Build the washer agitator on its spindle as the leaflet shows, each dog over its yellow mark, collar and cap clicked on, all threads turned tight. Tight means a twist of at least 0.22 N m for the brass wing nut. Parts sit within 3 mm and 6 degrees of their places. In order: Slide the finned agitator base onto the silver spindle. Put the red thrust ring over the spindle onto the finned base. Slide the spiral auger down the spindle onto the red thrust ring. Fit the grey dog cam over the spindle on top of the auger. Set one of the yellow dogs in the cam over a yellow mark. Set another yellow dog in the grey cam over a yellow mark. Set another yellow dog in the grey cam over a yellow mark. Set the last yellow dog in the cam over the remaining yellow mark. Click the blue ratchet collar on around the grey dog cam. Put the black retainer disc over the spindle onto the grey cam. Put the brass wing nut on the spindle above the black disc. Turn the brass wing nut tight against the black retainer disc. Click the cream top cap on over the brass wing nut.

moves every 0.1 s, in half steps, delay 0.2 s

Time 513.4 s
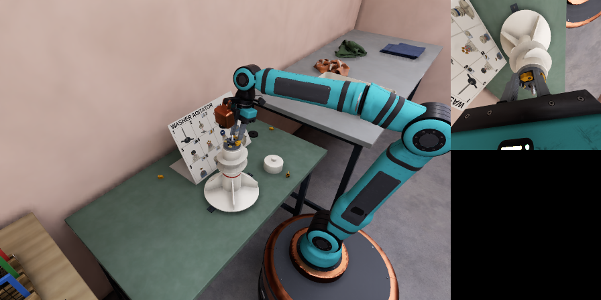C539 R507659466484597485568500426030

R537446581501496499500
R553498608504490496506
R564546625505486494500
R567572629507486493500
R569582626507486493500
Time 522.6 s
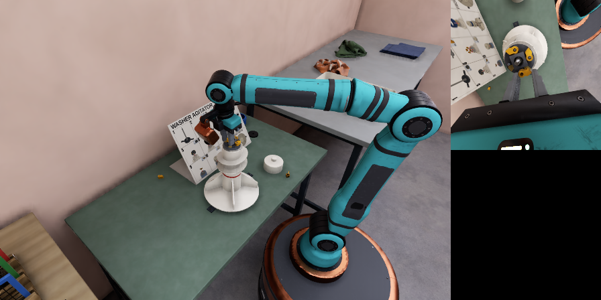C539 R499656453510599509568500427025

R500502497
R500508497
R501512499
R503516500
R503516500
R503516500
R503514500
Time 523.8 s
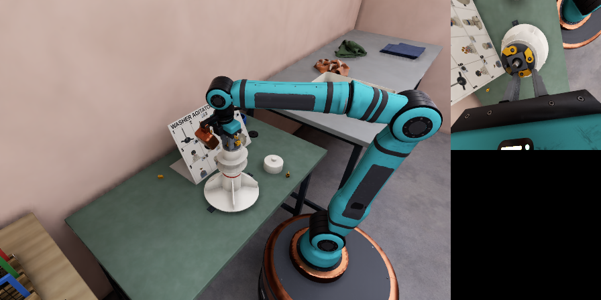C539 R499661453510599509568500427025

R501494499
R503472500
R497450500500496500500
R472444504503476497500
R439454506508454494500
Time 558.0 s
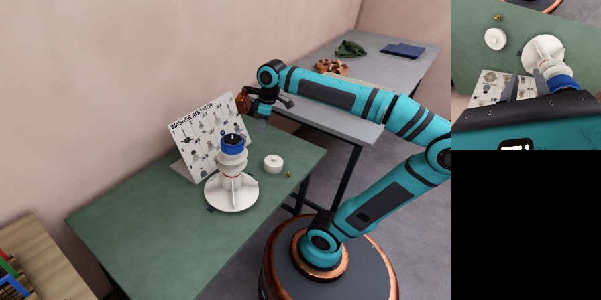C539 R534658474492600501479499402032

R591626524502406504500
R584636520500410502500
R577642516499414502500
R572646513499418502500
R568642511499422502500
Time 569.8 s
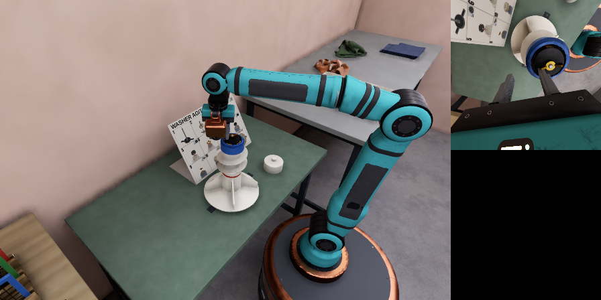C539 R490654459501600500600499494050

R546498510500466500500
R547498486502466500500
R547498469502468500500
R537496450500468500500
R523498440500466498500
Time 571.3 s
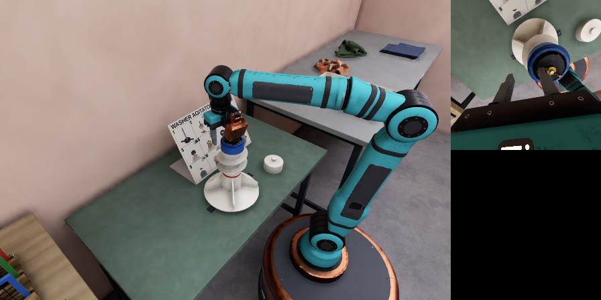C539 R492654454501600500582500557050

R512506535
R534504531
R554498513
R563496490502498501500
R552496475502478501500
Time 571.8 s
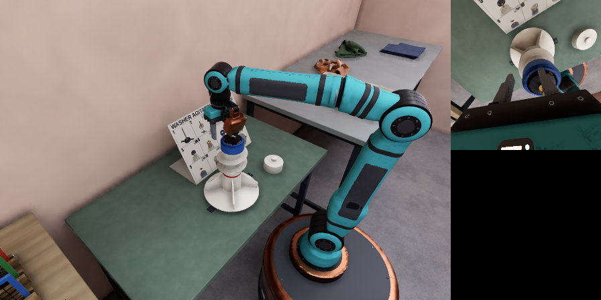C539 R493655463500600499582500557050

R537498472500452500500
R520498480500452500500
R509500489500470500500
hold
hold
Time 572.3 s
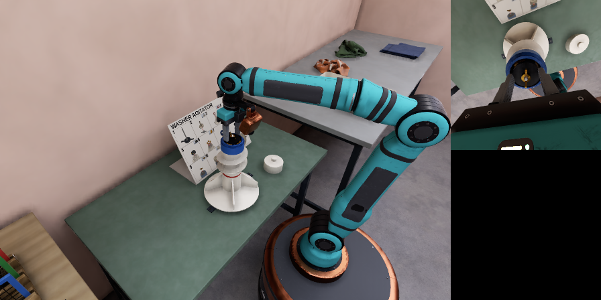C539 R503655460500600500569500572050

hold
R502498499500494500500
R502498499500490500460
R502498499500490500460
R502496499500494500460
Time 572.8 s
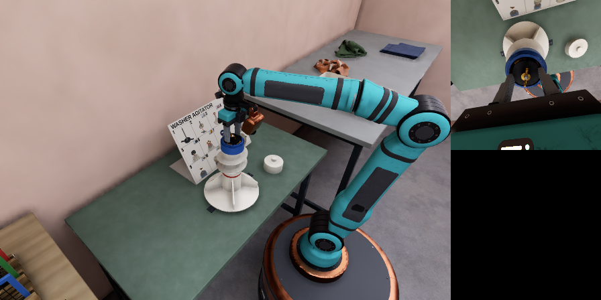C539 R503655460500600500564500577050

R502496499500498500476
hold
hold
R502498499500508500500
R502498499500544500500
R502498499500584500500
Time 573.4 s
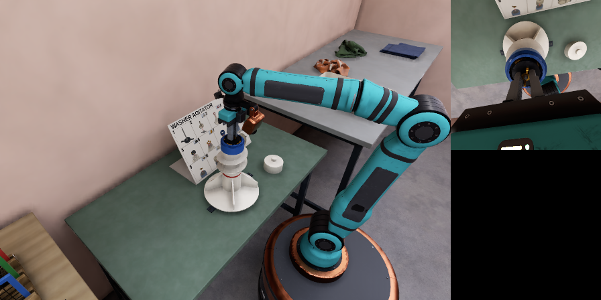C539 R503655460500600500562500579016

R501498499500616500500
R501498498500626500500
R501498498500630500500
R501498498500630500500
R502498498500630500500
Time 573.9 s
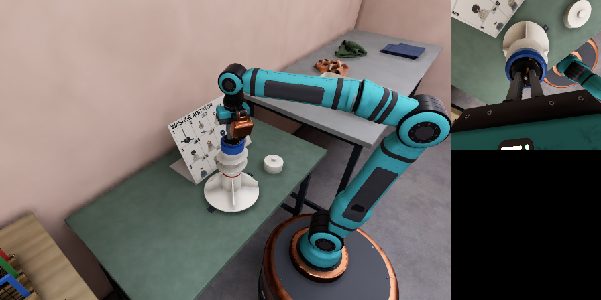C539 R503655460500600500598500521016

R502498500500630500500
R502498499500630500500
R502498499500630500500
R502498499500630500500
R501498498500630500500
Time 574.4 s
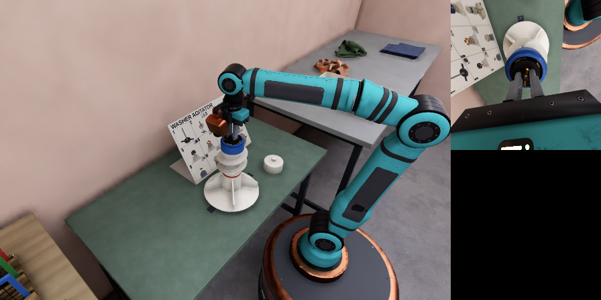C539 R503655460500600500572500431016

R501498498500630500500
R503498499500630500500
R502498498500630500500
R502498498500630500500
R501498498500630500500
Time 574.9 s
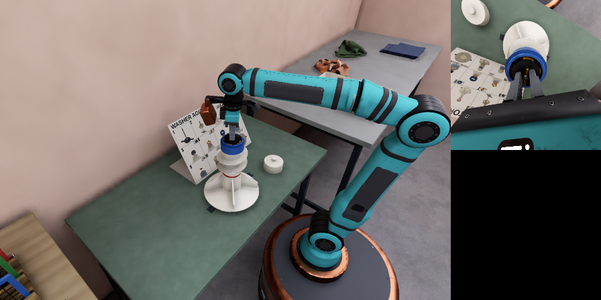C539 R503655460500600500483500401016

R502498499500630500500
R502498499500630500500
R501498498500630500500
R501498498500630500500
R501498498500630500500
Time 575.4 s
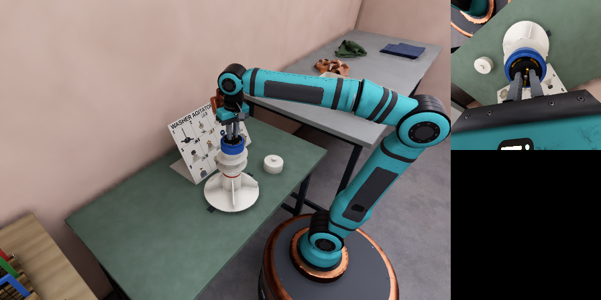C539 R503655460500600500409500459016

R502498498500630500500
R502498498500626500500
R501498498500614500500
R501498497500594500500
R500498497500560500500
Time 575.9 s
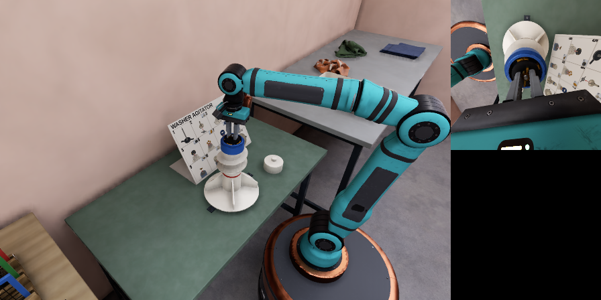C539 R503656460500600500414500551016

R501498499500530500500
hold
hold
hold
R501498498500502500529
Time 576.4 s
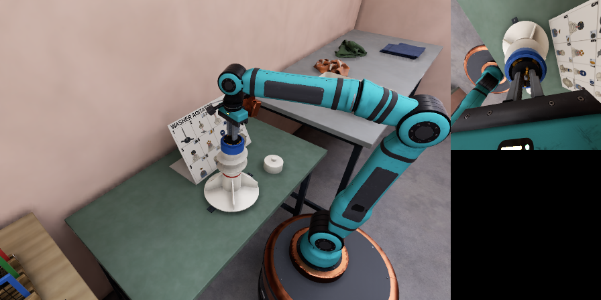C539 R503656460500600500436500577016

hold
hold
hold
R501494498
R503476500
R505452504
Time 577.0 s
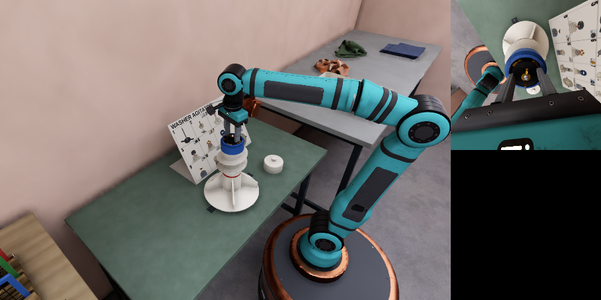C539 R503656460500600500437500577045

R511426522
R524416543
R554434570
R584462589500500500497
R608488601
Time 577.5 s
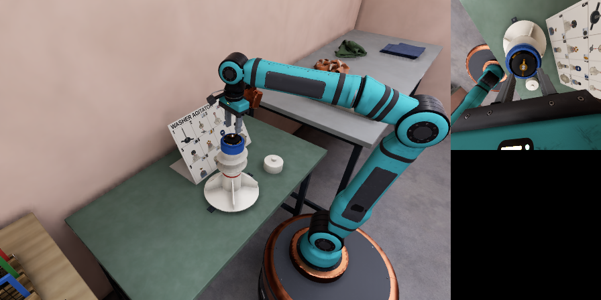C539 R504645463500600500437500578045

R617506603
R618524602
R615544596
R608572583
R596596568
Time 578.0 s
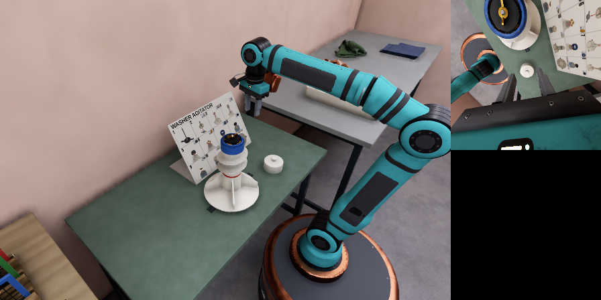C539 R525642484499600499437500577042

R580622547
R564638529
R551650513
R542652506
R537652502
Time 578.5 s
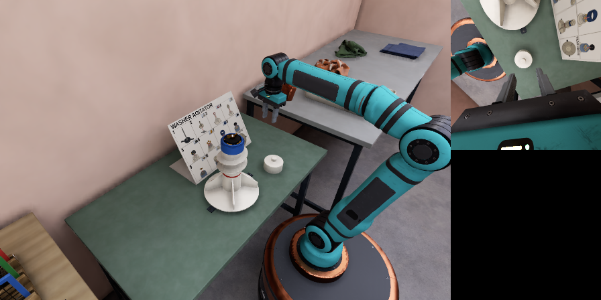C539 R544663498499600499437500578042

R536648501
R531634500
R528616500
R518588500
R511564499
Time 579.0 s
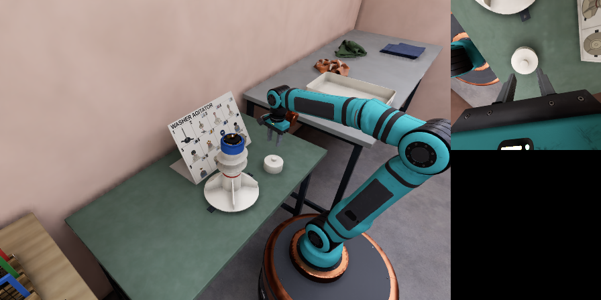C539 R552696499500600500437500577042

R506536499
hold
hold
hold
R503518500
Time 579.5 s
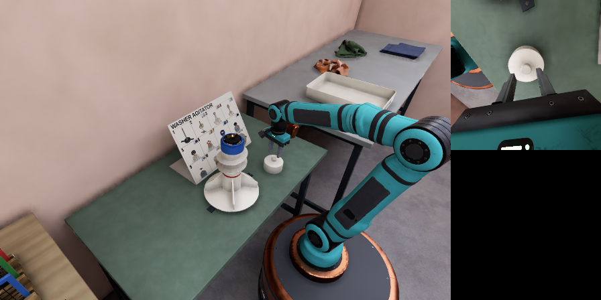C539 R555710499500600500437500577042

R503538500
R503552500
R503548500
R503530500
R501512498500500500460
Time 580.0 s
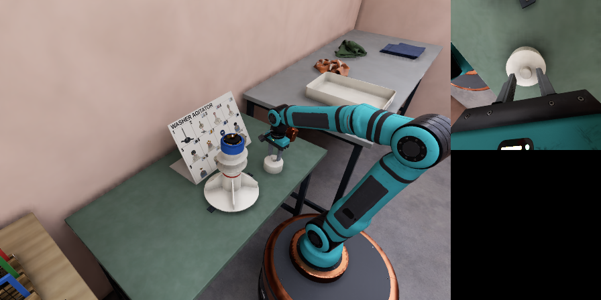C539 R555716499500600500437500577042

R501500498500500500460
R501498498500500500464
hold
R501494498
R500476497
R497452497
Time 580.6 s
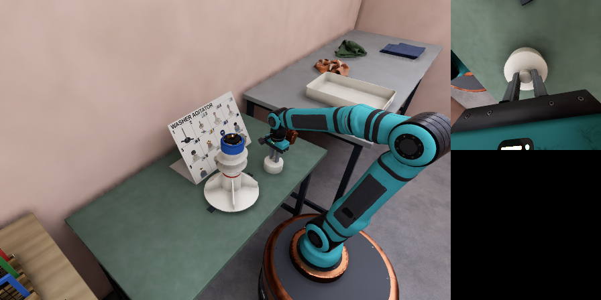C539 R555719499500600500437500577025

R487420494
R476396491
R467374486
R460358483
R457350480
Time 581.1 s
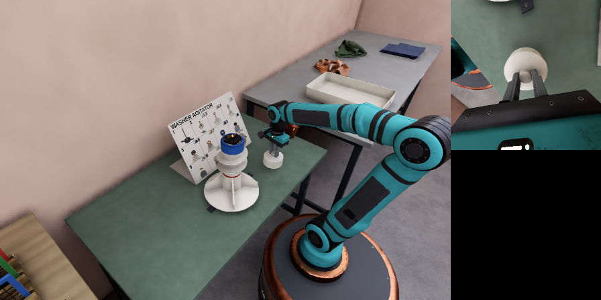C539 R553708499500600500437500578025

R452350476
R447354470
R442356463
R436362455
R431366449
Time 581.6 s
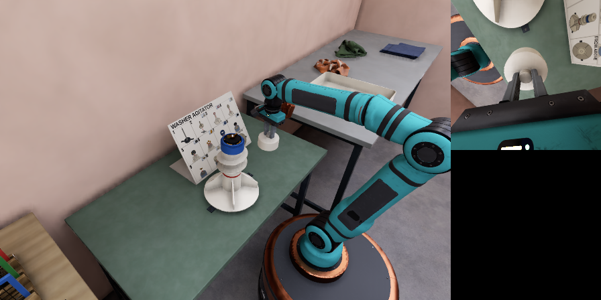C539 R543676494501600500437500578025

R424374441
R421378433
R416384429
R414388425
R412404421
